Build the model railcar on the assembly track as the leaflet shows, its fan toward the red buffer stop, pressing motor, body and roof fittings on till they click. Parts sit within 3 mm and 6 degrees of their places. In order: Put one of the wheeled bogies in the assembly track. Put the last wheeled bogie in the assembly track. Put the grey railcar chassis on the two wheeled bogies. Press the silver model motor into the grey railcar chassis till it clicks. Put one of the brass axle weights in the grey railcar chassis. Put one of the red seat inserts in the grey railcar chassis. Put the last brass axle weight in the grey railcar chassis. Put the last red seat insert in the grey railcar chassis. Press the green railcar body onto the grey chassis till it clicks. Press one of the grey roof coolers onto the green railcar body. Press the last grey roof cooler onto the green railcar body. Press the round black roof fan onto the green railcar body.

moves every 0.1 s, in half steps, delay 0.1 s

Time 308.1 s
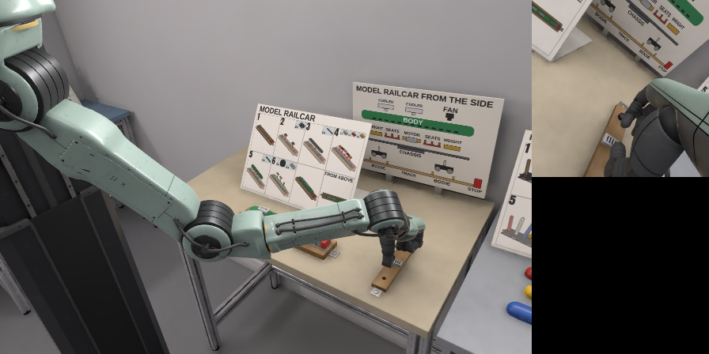C531 R557679431502600503563496578014t522533629i523580630m508552589r486549580e454623402

R500524500500500500500
R498516499
hold
R501502498
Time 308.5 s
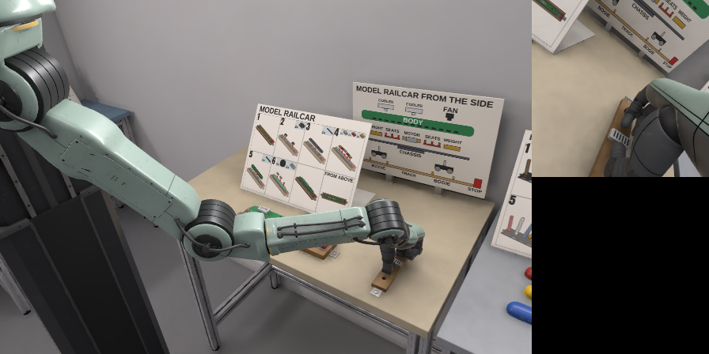C531 R556683431502600503563496578014t522533629i523580630m508552589r486549580e454623402

hold
R500500500
Rt500502500i500499500
Rt500505500i500495500
hold
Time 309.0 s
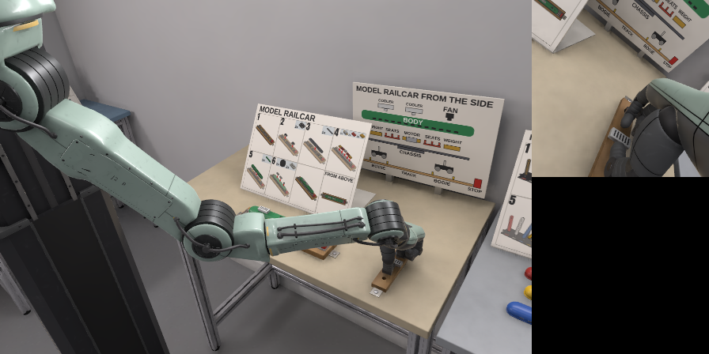C531 R557683431502600503563496578012t522535629i523578630m508552589r486549580e454623402

Ri501495500
Ri501495500
Rt500501500i501495500
Rt500502500i500495500
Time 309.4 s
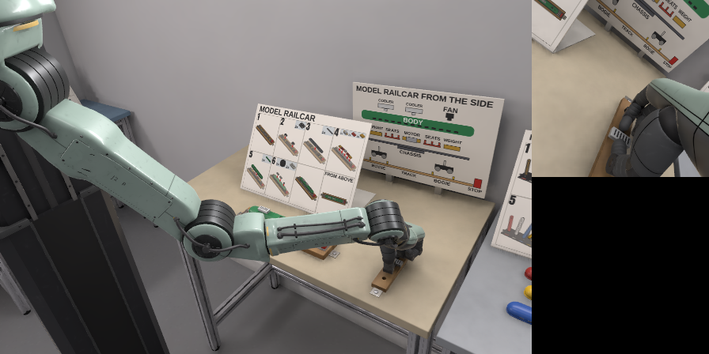C531 R557683431502600503563496578005t522538629i524572630m508552589r486549580e454623402

Rt500499500i500495500
Ri499500500
Rt500501499i500499499m500500499r500500499
Rt501505498i501497498m500499496r500500496
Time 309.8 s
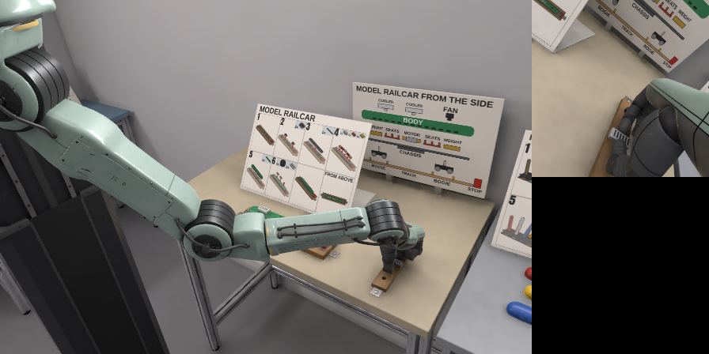C531 R557683431502600503563496578004t522538628i524570630m508553589r486549579e454623402

Ri501496498
R500498500t501505498i501495498m500500496r500500496
R500494500m500500496r500500497
R500490500m500500496r500500497
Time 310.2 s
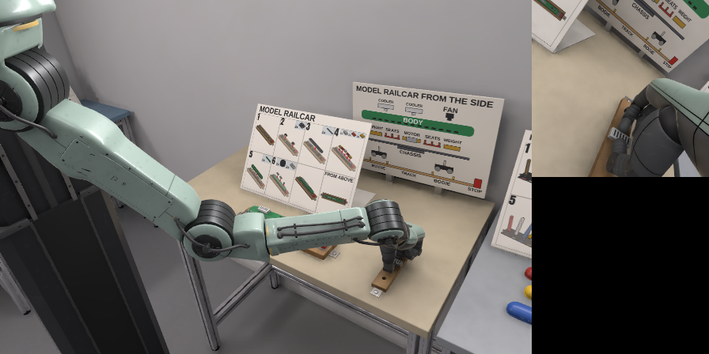C531 R557682431502600503563496578003t522539628i525569630m508552584r486549574e454623402

R500486500m500500496r500501497
R500484500m500500496r500501497
R498488499
Rm500501497r500501497
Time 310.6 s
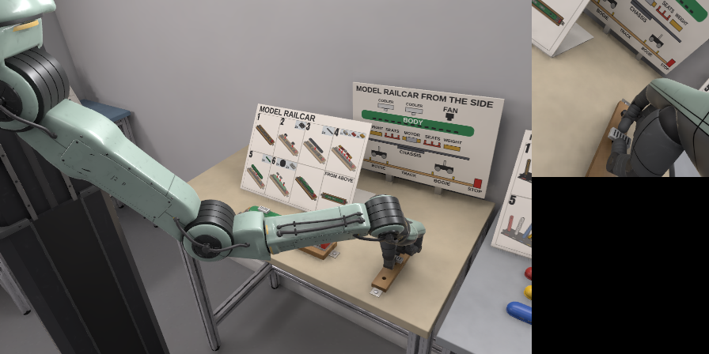C531 R556679431503600503563496578003t523539628i525569630m508552579r486550571e454623402

R500500500
hold
R498498501m500501498r500501498
R487482509
R472466517
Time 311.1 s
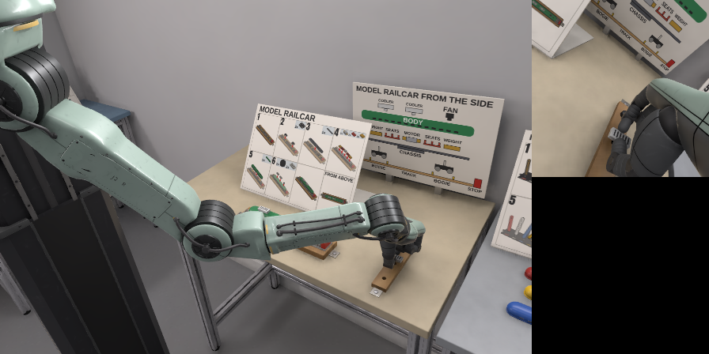C531 R556679431502600503563496578003t523539628i525569630m508554576r486551568e453624402

R450458529
R432458541
R422460548
R419462550499502502500
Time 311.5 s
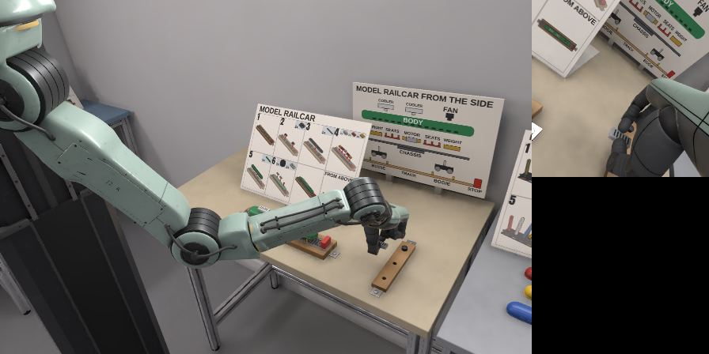C531 R544670438503600503563496578004t523539628i525569630m508554575r486551567e441632406

R416468553
R414472554
R412478554501500502500
R412484554
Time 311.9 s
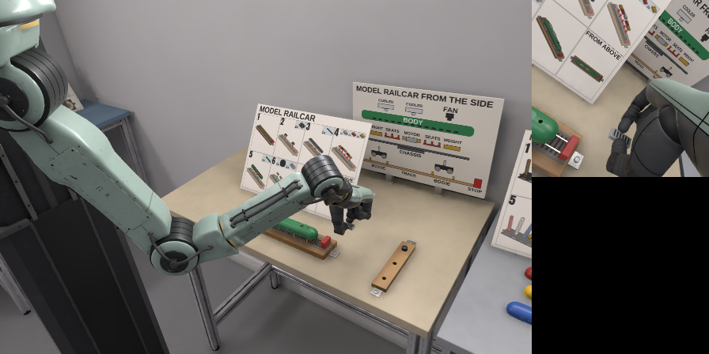C531 R523662451503600503564496577004t523539628i525569630m508554575r486551567e427638409

R412490554
R409496555499500502500
R409502555499502502500
R412508554
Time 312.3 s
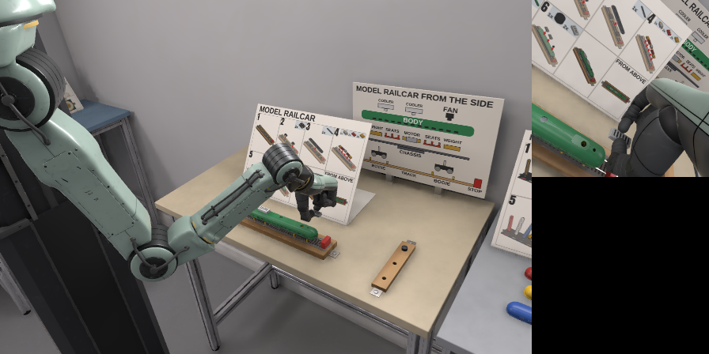C531 R506661461503600502564496576004t523539628i525569630m508554575r486551567e413642410

R422516548
R434524542
R455530527
R475530514502500501500
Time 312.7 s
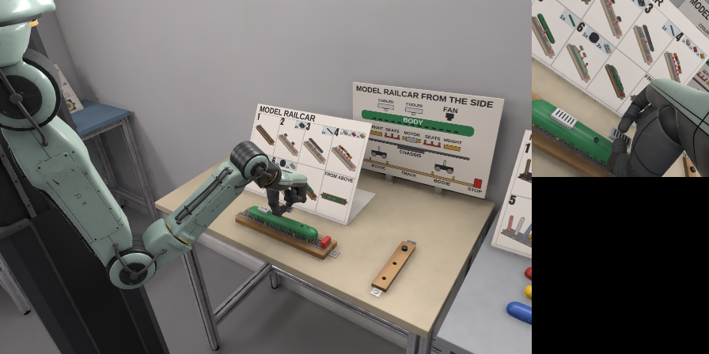C531 R489665471503600502565497576004t523539628i525569630m508554575r486551567e402644408

R490520506
hold
hold
hold
